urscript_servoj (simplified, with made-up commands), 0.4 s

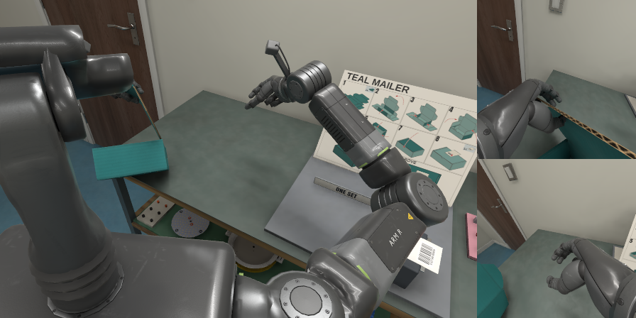R joints 88 46 -56 96 68 -64 78, 624 -143 1055, 17 69 -70, 97 -26 -1, 35, tips 15 22 124, 24 72 125, 6 72 125, -10 40 66, -21 39 60. L joints 82 47 -51 83 82 -56 53, 660 203 1029, 12 -74 -67, -99 -15 -2, 27, tips 15 -25 124, 24 -68 126, 4 -66 125, -10 -40 66, -22 -39 59. Torso joints 205. Base. Camera -83 -154 1441, 76 5 -65, 8 -100 3
right: servoj([1.5290, 0.7970, -0.9790, 1.6801, 1.1946, -1.1223, 1.3642])
right: rq_move(162)
right: set_thumb([0.015, 0.022, 0.124])
right: set_index([0.024, 0.072, 0.125])
right: set_middle([0.006, 0.072, 0.125])
right: set_ring([-0.010, 0.040, 0.066])
right: set_little([-0.021, 0.039, 0.060])
left: servoj([1.4229, 0.8285, -0.8933, 1.4405, 1.4374, -0.9843, 0.9171])
left: rq_move(184)
left: set_thumb([0.015, -0.025, 0.124])
left: set_index([0.024, -0.068, 0.126])
left: set_middle([0.004, -0.066, 0.125])
left: set_ring([-0.010, -0.040, 0.066])
left: set_little([-0.022, -0.039, 0.059])
set_torso([0.205])
set_base([0.000, 0.000, 0.0000])

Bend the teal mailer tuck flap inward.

right: servoj([1.6992, 0.6348, -1.0450, 1.8619, 1.0130, -1.4661, 1.8120])
right: rq_move(161)
right: set_thumb([0.015, 0.021, 0.124])
right: set_index([0.024, 0.071, 0.125])
right: set_little([-0.021, 0.039, 0.059])
left: servoj([1.4182, 0.8222, -0.9012, 1.4326, 1.4348, -0.9878, 0.9137])
left: set_thumb([0.015, -0.026, 0.124])
left: set_middle([0.006, -0.066, 0.125])
left: set_ring([-0.010, -0.041, 0.066])
left: set_little([-0.021, -0.039, 0.059])
set_base([0.000, 0.000, 0.0002])
